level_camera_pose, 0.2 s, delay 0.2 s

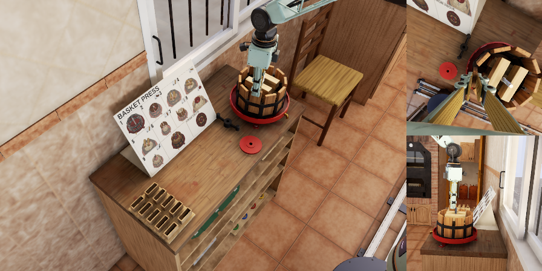R 213 997 1037, 0 100 -1, 38 0 92, 11. Camera 2051, -1 78 63, 100 1 0
R553749509500600499538500592011

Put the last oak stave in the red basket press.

R553755509500600500538500592000
